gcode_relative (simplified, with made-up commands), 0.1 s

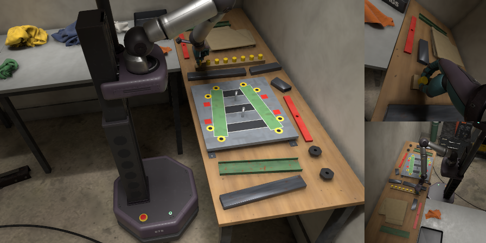R 359 354 891, 0 0 -100, 38 92 0, 18, tips 16 32 124, 23 64 125, 6 65 125, -10 40 62, -21 39 56. Base. Camera 104 -1042 1804, 7 71 -70, 99 -15 -6

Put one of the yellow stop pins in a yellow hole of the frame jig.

G91 G1 X0.0 Y-1.9 Z5.7 A0.0 B0.0 C0.0 S3.1
M100 (ring) 0.1 -0.2 -2.6
M100 (little) -0.5 0.1 -1.5
